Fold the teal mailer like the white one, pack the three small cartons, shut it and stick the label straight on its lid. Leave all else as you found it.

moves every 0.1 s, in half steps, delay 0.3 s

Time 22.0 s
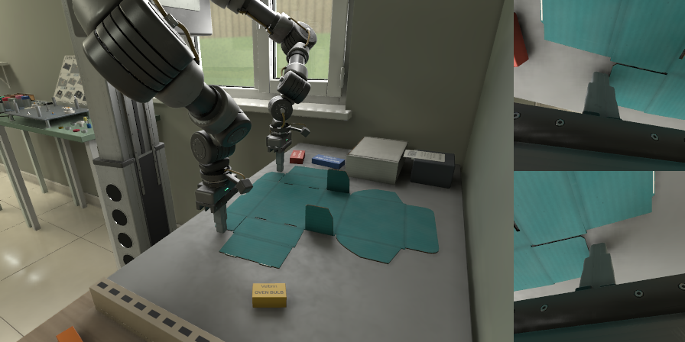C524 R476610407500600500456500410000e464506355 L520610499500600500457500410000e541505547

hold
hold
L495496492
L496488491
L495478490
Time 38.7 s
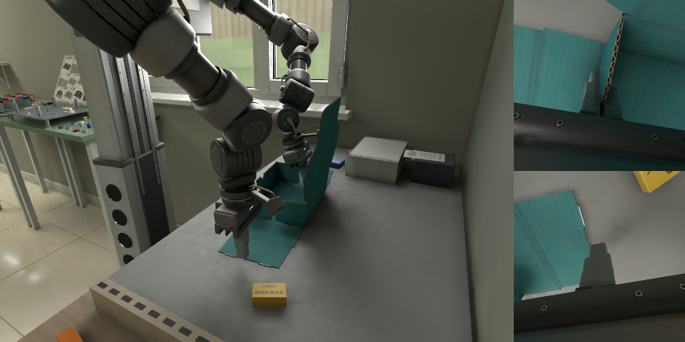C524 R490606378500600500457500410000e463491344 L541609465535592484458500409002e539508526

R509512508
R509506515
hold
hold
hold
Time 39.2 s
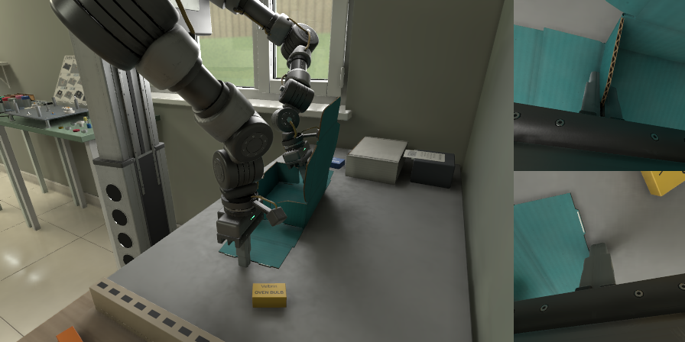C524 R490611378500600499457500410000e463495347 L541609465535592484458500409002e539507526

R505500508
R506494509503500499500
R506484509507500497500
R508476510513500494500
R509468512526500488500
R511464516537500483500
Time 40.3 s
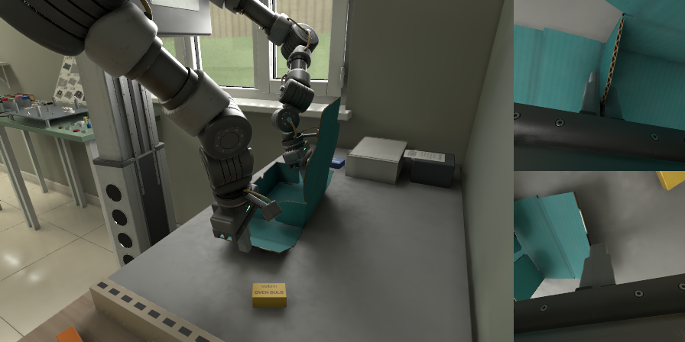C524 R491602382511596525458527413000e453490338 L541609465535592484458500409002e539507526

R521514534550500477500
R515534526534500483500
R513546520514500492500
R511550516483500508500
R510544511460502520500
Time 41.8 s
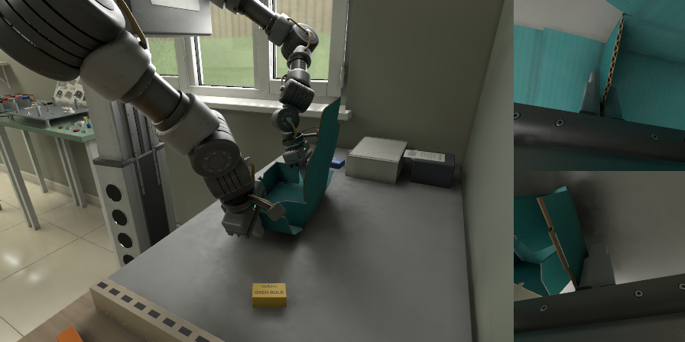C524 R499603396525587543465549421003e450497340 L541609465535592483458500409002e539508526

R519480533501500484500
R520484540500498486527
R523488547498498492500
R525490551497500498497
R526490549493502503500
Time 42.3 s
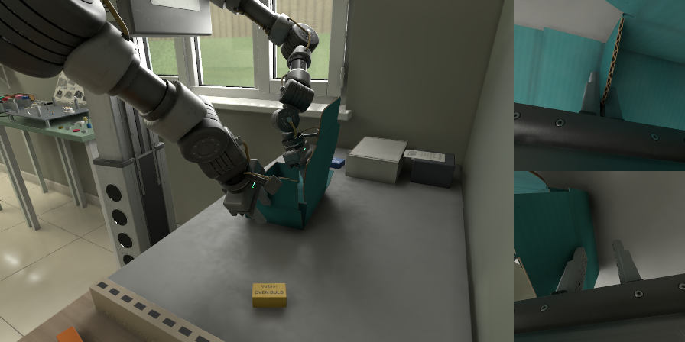C524 R502595404537582543473554420043e446496338 L541609465535592483458500409002e539508526

R525490546489504507493e556500528
R524498548478506512500e580498542
R526508549469508516500
R529520537459510517500 L498520496
R531530519452512517500
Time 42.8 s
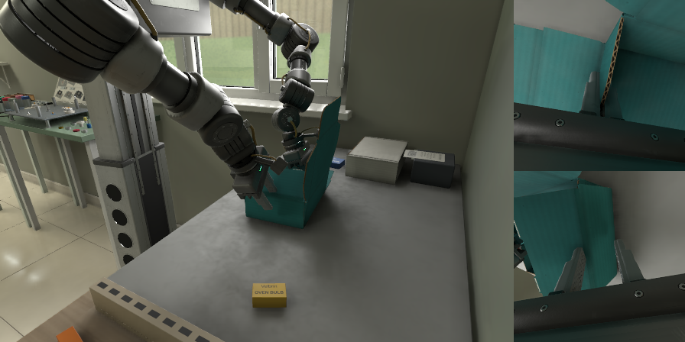C524 R506592414537586536471548417040e453498342 L541609465534592483458499409002e539507527

R528538496447514514500
R536550484446516507497
R546566475449518499500
R511508497509498501500 L508500498501500503500
hold
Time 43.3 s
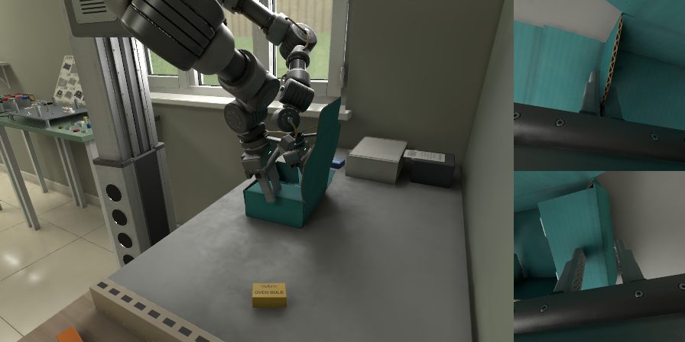C524 R509592419527596501462512408040e477497360 L541609465536592485459501409002e539508526

R505510496514498500504
hold
R493506496 L497498493
R498506496
L498498496498502496500
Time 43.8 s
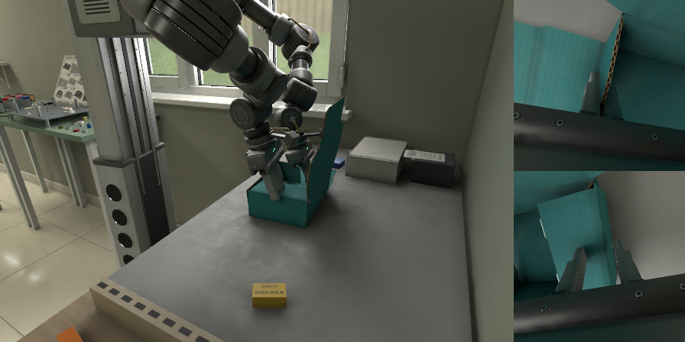C524 R511592419527596502462512408037e480497364 L543609466534593485460501408002e539507526

hold
R498504496506504499500 L498502496498506496500
R496502491515506498500 L498506496496512495500
R496502488525504494500 L498510496496514495500
R497500486525500490500 L498514496495510492500
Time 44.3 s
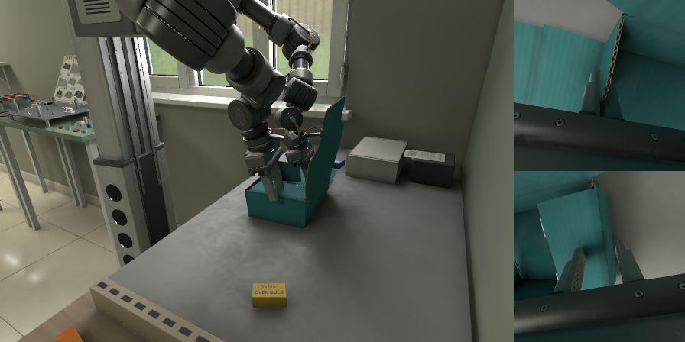C524 R511592419527596502462512408040e479497362 L543608466534593485460501409002e539507526

R497502486525496487500 L500518496495504490500
R498502485522494488500 L500520496495502490500
R500502486518496490500 L502522497495502490500
R502502489510498495500 L502524497
hold
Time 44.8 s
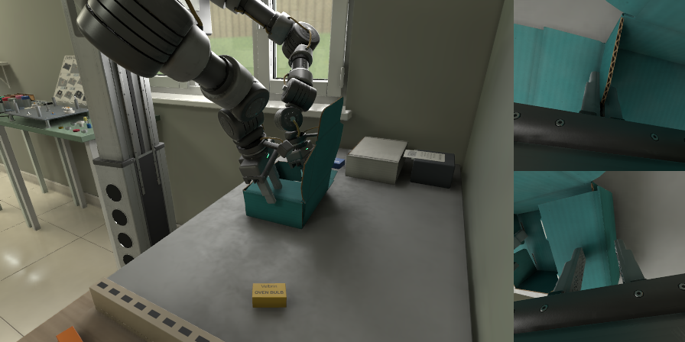C524 R509591417533592520463532413041e467498351 L543609465534592483455500411002e540506527

R505504496501500498500
hold
R504504498
hold
R504504500498502503497 L500524496
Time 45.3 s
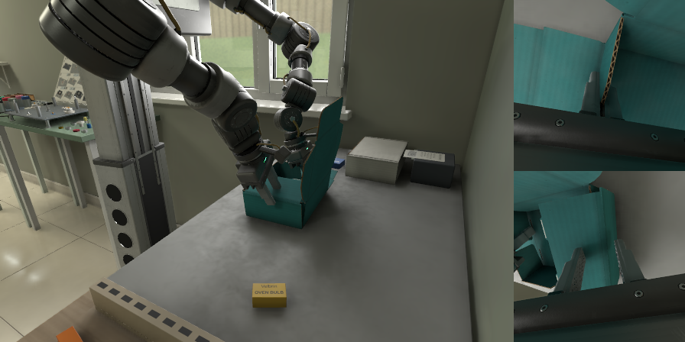C524 R509591416537589527466540415041e460498346 L543609465534592483455500411002e540507527

R500504507488506509500 L499524494493504489500
R498506511480510513496e556496539 L498524492491506488500
R500512512472510515500e573498557 L499524494492506486500
R505518508469508516496e579502570 L500522496491504485500
R506522506467508515500
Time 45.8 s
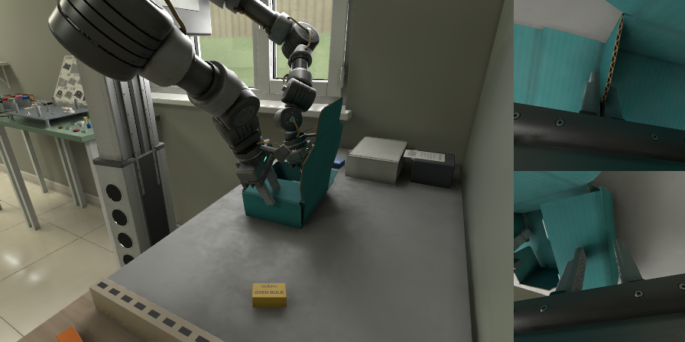C524 R508592416534591522463535414034e461498347 L543609465535592482454500411002e540507527

R508526498467508515500 L502524501493504481500
R513532494470508510500 L498528522
R519536496476506504500
R518534497
hold
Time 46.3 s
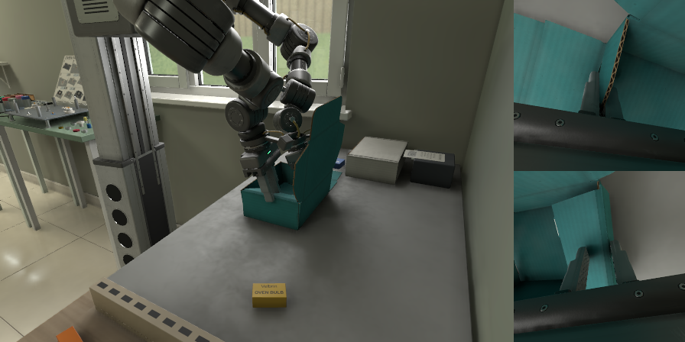C524 R508593418524597496454508411029e478498363 L543608461536591480458496409003e539508525

R510514504500500500500
hold
R508514505 L493530531
hold
hold
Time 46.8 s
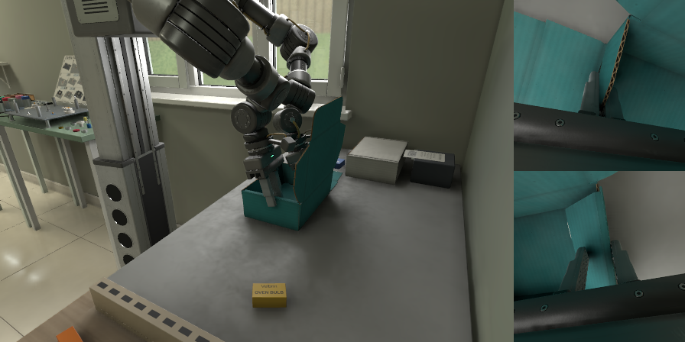C524 R510596417524596486452499412032e483501372 L543608461538590480459497409003e538508525

hold
R507512497503504499500 L493526526505520489500
R508516491498510499503 L495524523506522494500
R513522487493512496500 L497522517507522497500
R517524484487508494507 L496520510503516499500
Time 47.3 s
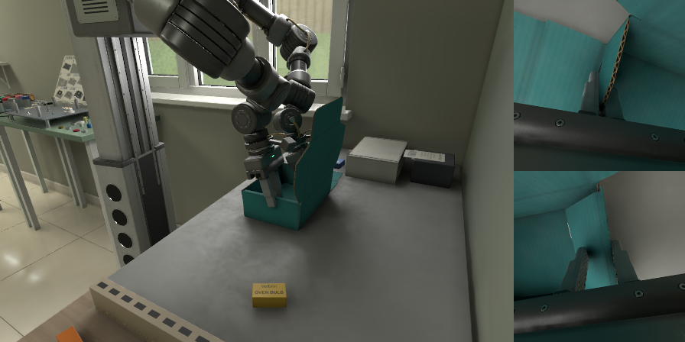C524 R510597417524596485452499412032e484501373 L543608460537591480459496409003e538508525

R516524482485504493500 L498518499500508500500
R517524484485502493500 L498520496
R514518485489502495500 L498520496
R509508489 L499518494
R504502493
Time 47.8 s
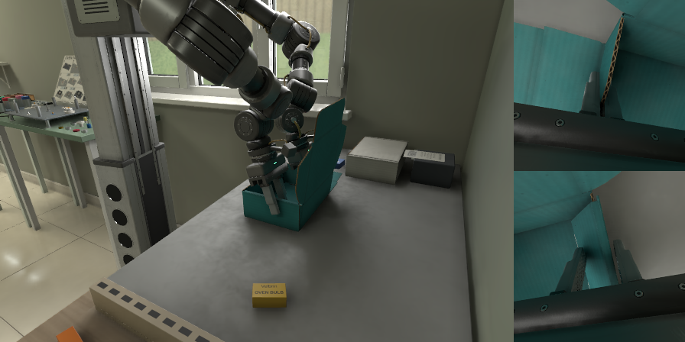C524 R513601414526593476446494416038e484504377 L544609461535592481451500413002e540506524

R501502494
hold
R500504496500500500497
R502514497504498498500
R502528497508496495493
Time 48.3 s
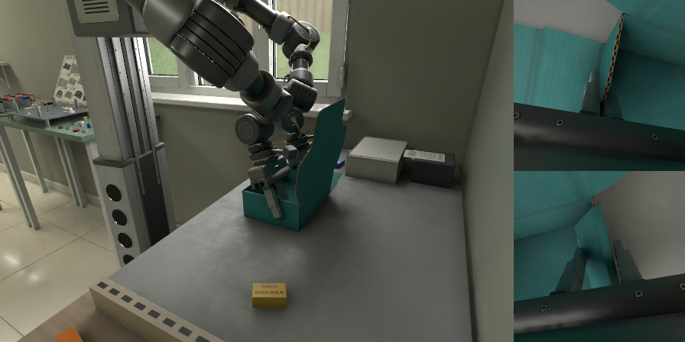C524 R514602413528592473445492417038e484505379 L543609461535592481451500413002e539506523

R501530494
R499520494506498499470
R500510493
R496508488503498499500
R497508489 L498518496
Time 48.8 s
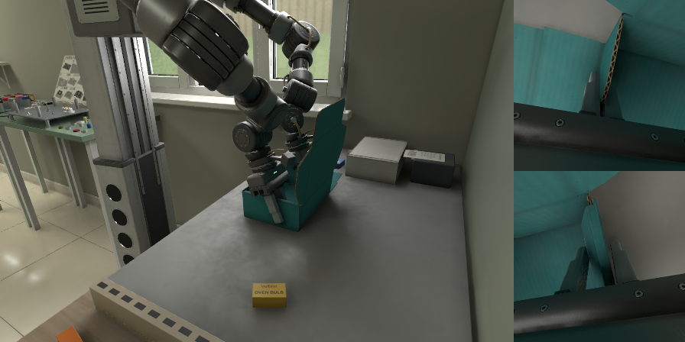C524 R514606413531592476446496416025e482506376 L543609461535592480450500413002e539506523

R497512486501500503500 L498520499
R493512484
R493508481502498501500 L498518499
R492508479
L500518500
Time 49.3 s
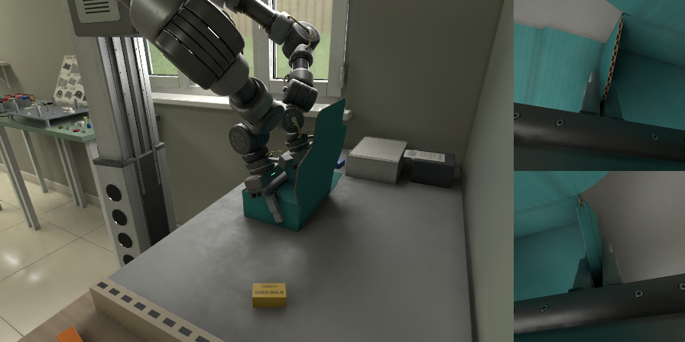C524 R513606412533592479447500415009e481505373 L544609461535592481450500413002e539506523

hold
R496508491 L504518505
hold
R496508488502500501510
R491508480497502501505
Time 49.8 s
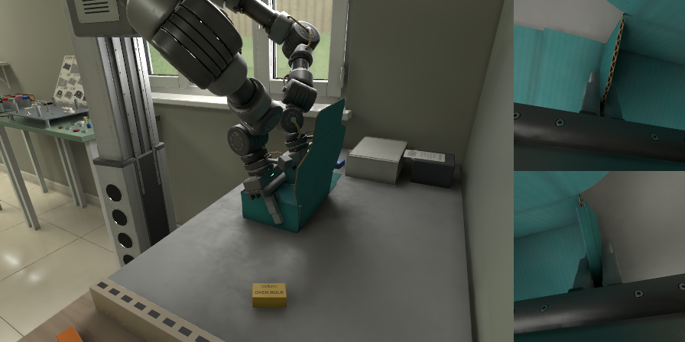C524 R512606410533592479448500415009e480505371 L543609460534592480449500414002e539506523

R487510475493504500511
R491510480491504499500
R492512479486506500511
R494514482484506499500
R497520486484506499500 L506520509
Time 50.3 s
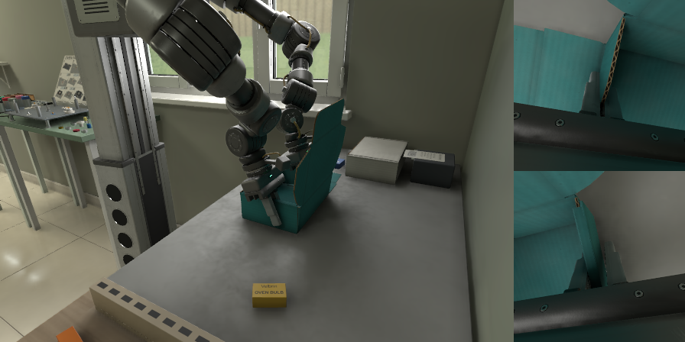C524 R511606409533591477447498415017e480505371 L542609460534592479449500414002e539506523

R497524486
R497528486
R497532489
R497536489
R499538490
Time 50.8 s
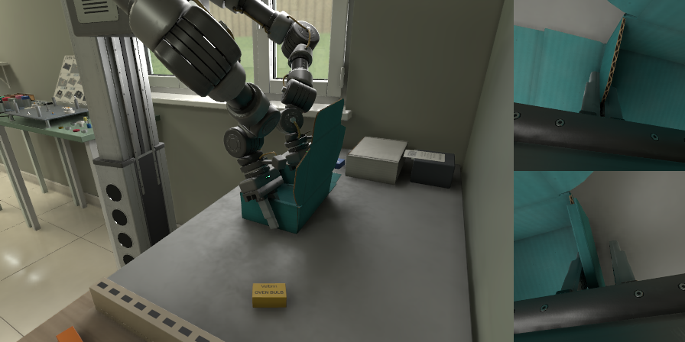C524 R511607408535589469445493417028e480508375 L542609460534592479448499414002e539506523

R501540491 L506520509
R504540493
R506536494
R509524496
R513512498490502489500 L506520509
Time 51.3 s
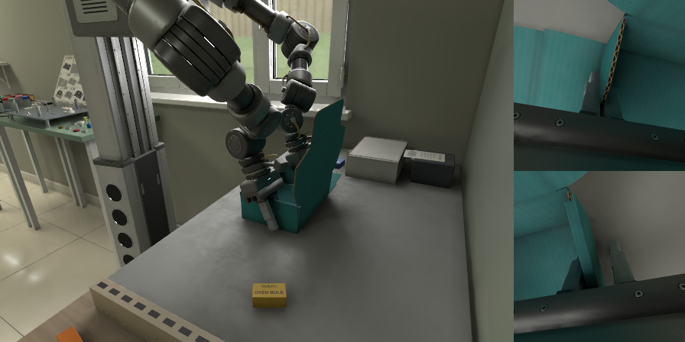C524 R510608408532590471445493417027e480508375 L542609460534592479448499414002e539506523

R516500505498498485500
R518496509502496482490
R515500507505496484500
R511506505503498488500
hold
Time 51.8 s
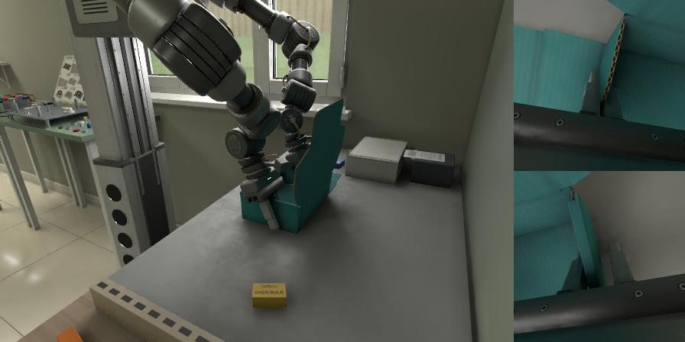C524 R511608409534591475447496415027e480507374 L542609460534592479448499414002e540506523

R506506499 L506516509
hold
hold
hold
hold
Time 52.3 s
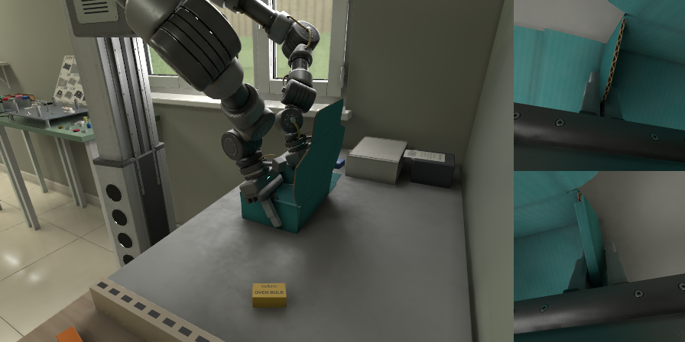C524 R512607410539589478448502414017e480505371 L543609460534592479448499414002e539506523

R502502497 L504512505
R501500494498500499491 L503508502502496501510
R500500496 L499500497502496501507
L494488494502498501522
L489468495
R501500498499502497500 L487450502
L485436509
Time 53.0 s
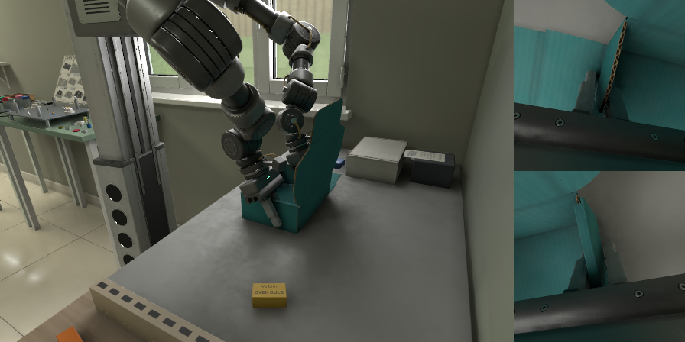C524 R512607409539589478448501414014e480505371 L543609460534592480449500414012e539506523

R501500498499500497500 L481428516
R506502494 L482426524
R512502484501496498500e509482494 L491436537501500503470
R522502464499492497500 L516462550507498511500
R533502450499490497500e497472470 L537494561512494522500
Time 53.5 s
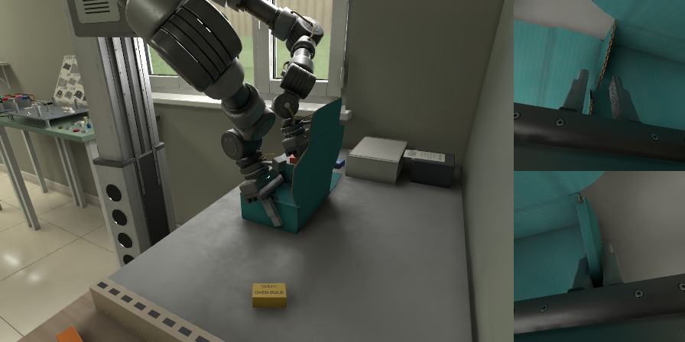C524 R512606409539589477448501415009e479505371 L539596461534592480449500414030e543502526

R536504442499488497500e485480460 L553512566515492528500
R538504443499488497500e478488460 L557516564514492530500
R531502451499490497500e478496467 L555516563517494529500
R525504464499492497500e482498479 L555520560515494528500
R513510482e492504495 L544538551514494523500
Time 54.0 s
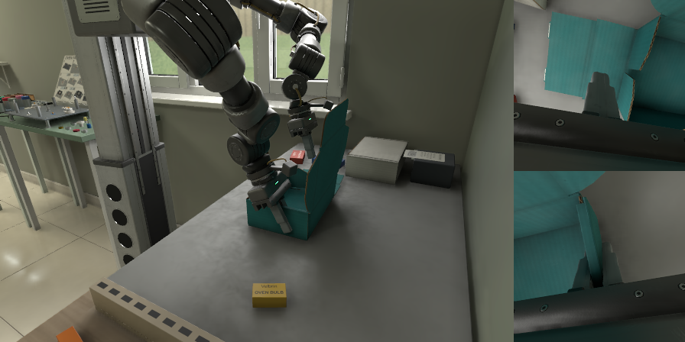C524 R518607401540589480453501412009e479500366 L544588473523596487452499412000e547494536

R506518494e497510505 L533554537510496518500
R503522499e497514508 L516560519
R501526498e498516511 L510548506
L502530497
hold
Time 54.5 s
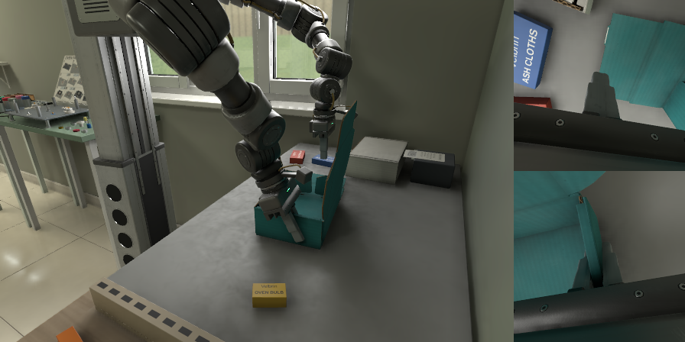C524 R522607393541589482458501409009e476499361 L555596487502600499457500410000e548493538

hold
hold
hold
hold
L505502496
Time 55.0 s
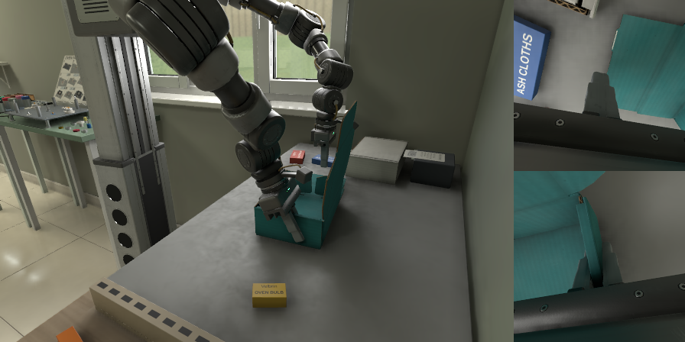C524 R522607393541589482458501409009e477499361 L556602488501600499457500410000e546496536

L506504494
L507506493
L506506494
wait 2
L503514499502498501500
L503526502503498502500
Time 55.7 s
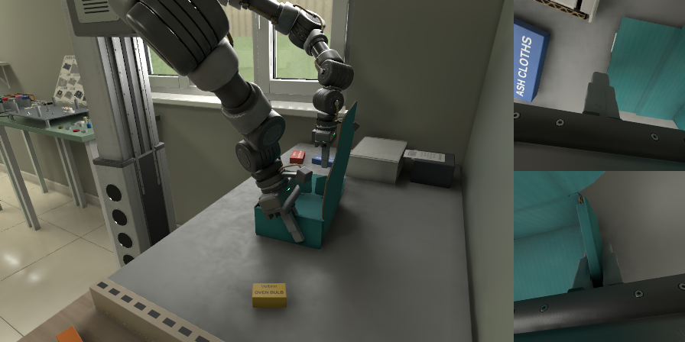C524 R522607393541589482458501409009e477499361 L557603487501600499457500410000e546496535

L502534501
L501534498
L502530497
L501522494
L498514487
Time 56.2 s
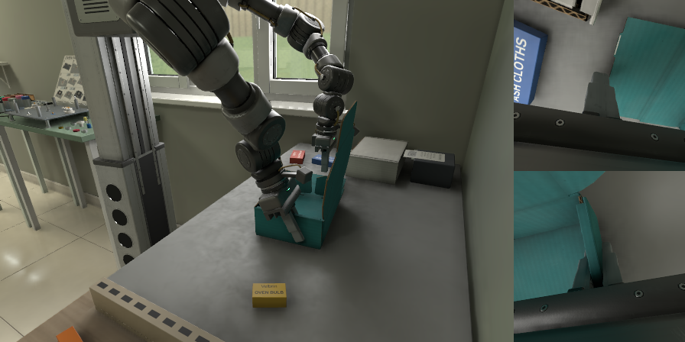C524 R522607393541589482458501409009e477499361 L556607488500600501457501410000e545499533

L496506483
L496506483
hold
L500506488
hold
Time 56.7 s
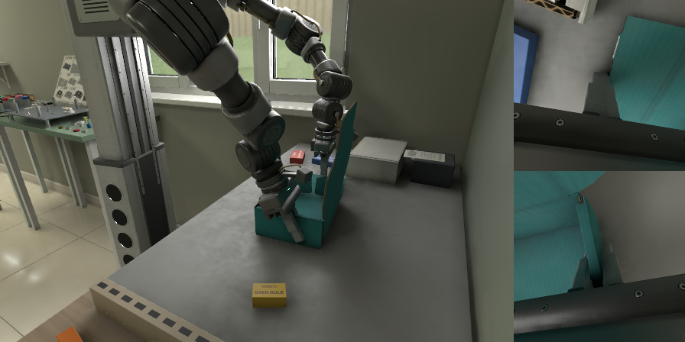C524 R522607393541589482458501409009e477499361 L556610487501600501458501409000e543501531

hold
L500502488
L500496488496500502500
L500486488492500505500
L500476486486500508500
L497470482476500511500
L495466478466500517500
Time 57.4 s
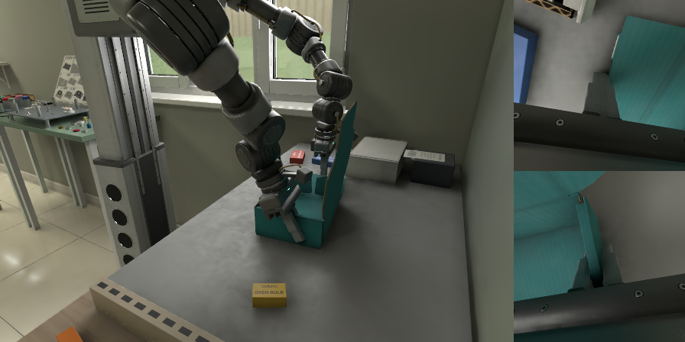C524 R522607393541589482458501409009e477499361 L556610487500600501458501409000e543501531

L492462471456500522500
L487460464449500525500
L485462456446500526500e491502563
L482472449446500526500
L483492452446500526500
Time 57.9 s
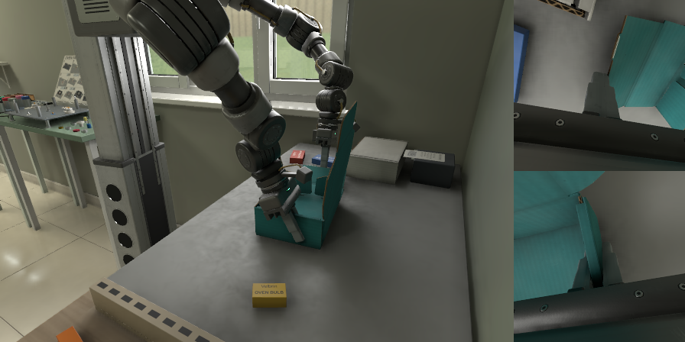C524 R522607393541589481458500409010e477499361 L555602484488596476460473412000e545498544

L487516461450500523500
L492536471464500516500
R502530501 L493550477
L491554476516500493500
R500526500 L497548479542500481500
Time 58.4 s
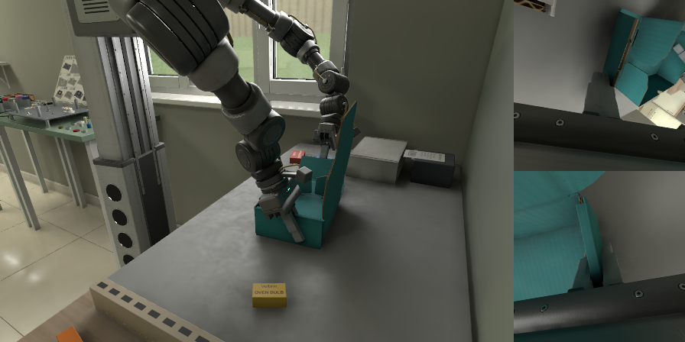C524 R522607393541589481458501409010e477499361 L551599476471574439469432433000e541503554

L502530485551500475500
R502530501 L504520493544500478500
L502506497525500487500
L501490494506500494500
L497474489489500498500
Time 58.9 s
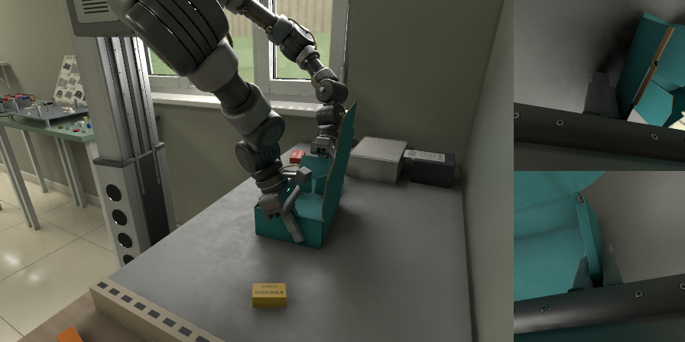C524 R522607393541589482458501409009e476499361 L549609472479587455463451421000e540507544

L499458483482500498510
L495452478483500497508
R502526501 L492448471485500493526
R502530501 L490462468486502492500
L491472466486502489538
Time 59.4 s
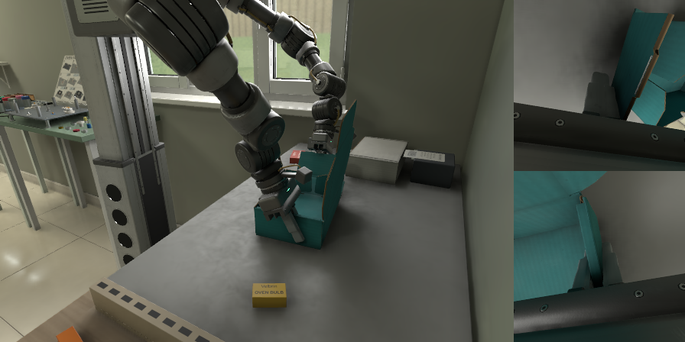C524 R522607393541589482458501409009e476499361 L548603470484587454461451422000e541505546

R502526501499500497500 L488480459487502490500
L484484454489502491525
L481490448494502494500
L479492447500500496500
L481492448507498497500
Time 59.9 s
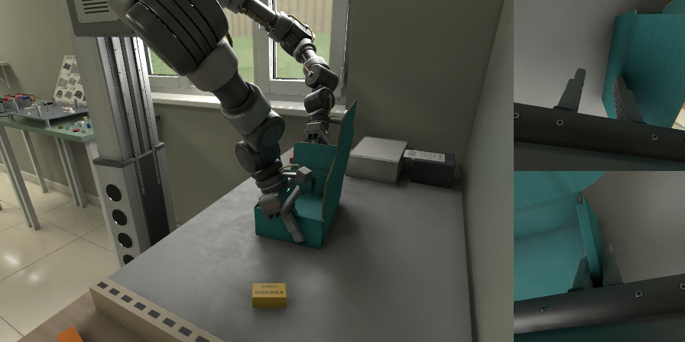C524 R522607393541589482458501409009e476499361 L545594462491583444456446428044e541504552

L483490452513496494491
R502526501 L485492453527494486500e515486420
L490496456538492481500e515482396
L494500461528494485500e508488415
hold
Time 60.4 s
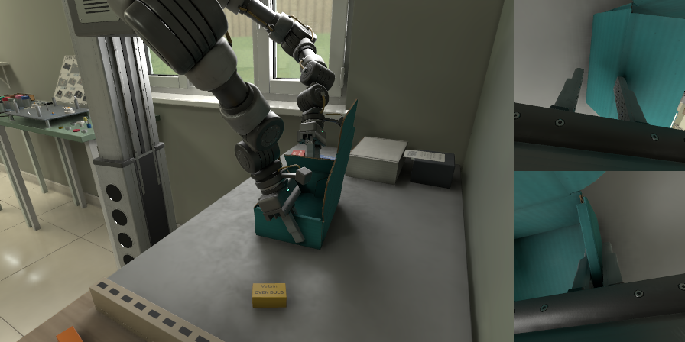C524 R522607393542589482458502409010e476498360 L540592454497586449454453424035e541505546

hold
hold
hold
hold
hold
